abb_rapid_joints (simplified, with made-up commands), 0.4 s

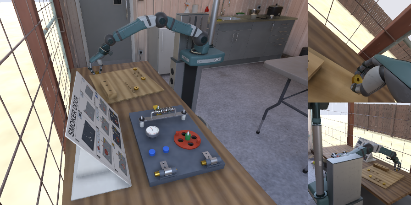R joints 94 61 53 29 0, 20 -767 65, 0 0 -100, -7 -100 0, 23, tips 15 28 124, 24 65 125, 6 66 125. Torso joints 631. Base. Camera 1289 -803 581, -80 29 -53, 33 94 1
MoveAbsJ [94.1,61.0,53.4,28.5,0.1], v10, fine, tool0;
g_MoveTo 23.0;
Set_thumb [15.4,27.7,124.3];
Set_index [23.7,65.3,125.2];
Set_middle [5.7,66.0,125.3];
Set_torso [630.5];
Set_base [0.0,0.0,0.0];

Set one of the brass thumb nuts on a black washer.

MoveAbsJ [90.8,50.4,61.2,31.7,0.2], v300, fine, tool0;
g_MoveTo 8.2;
Set_thumb [16.2,39.1,121.4];
Set_index [22.7,59.0,123.5];
Set_middle [5.7,60.4,123.4];
